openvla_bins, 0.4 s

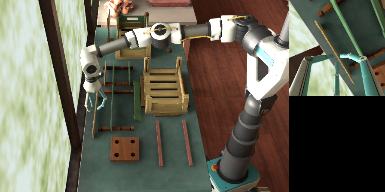R -258 62 1713, -4 71 70, 52 62 -59, 26, tips 0 -19 199, 17 9 200, -17 9 199. Base. Camera 1328, 2 -71 -71

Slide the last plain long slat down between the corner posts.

129 128 129 128 128 128 37 128 128 128 128 128 128 128 128 128 128 128 128
